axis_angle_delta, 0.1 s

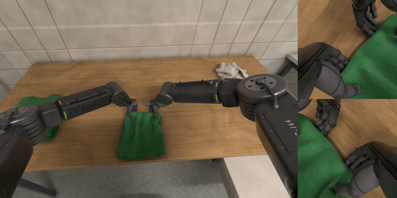R 562 -22 823, -30 8 -95, 92 27 -27, 37, tips 13 17 104, 17 66 105, 3 68 105, -10 69 102, -23 70 91. L 563 82 822, -30 -6 -95, -91 32 27, 37, tips 13 -17 104, 17 -65 105, 3 -68 105, -10 -68 102, -23 -70 92. Base. Head 0 48. Camera 134 0 1418, 67 0 -74, 0 -100 0

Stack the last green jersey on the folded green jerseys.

right position: -0.2 -0.1 -0.1; rotation: -0.53 0.85 -0.04 0.9; gripper: 4.5; thumb: 0.0 -0.7 0.0; index: 0.1 0.0 0.1; middle: 0.0 -0.1 0.0; ring: 0.0 -0.1 0.0; little: 0.0 -0.1 0.0
left position: -0.2 0.1 -0.1; rotation: 0.64 0.77 -0.01 0.6; gripper: 4.2; thumb: -0.1 0.6 0.0; index: 0.1 -0.2 0.0; middle: 0.0 0.1 0.0; ring: 0.0 0.1 0.0; little: 0.0 0.1 0.0
base: 0.0 0.0 0.0
